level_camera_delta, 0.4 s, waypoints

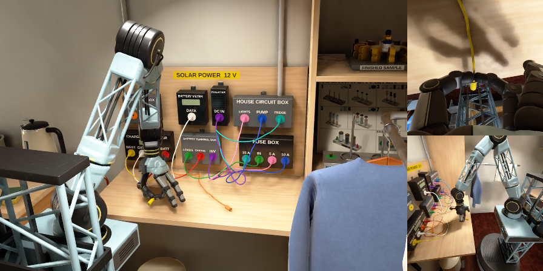R -233 790 1411, 0 99 -16, 89 -7 -45, 0, tips 0 -14 159, 30 108 169, 0 7 161, -30 108 169. Base. Camera 836, -2 35 94, 100 5 0

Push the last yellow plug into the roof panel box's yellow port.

R488487497500494501500t500508495i500495503m500486491r500495503 B500500500
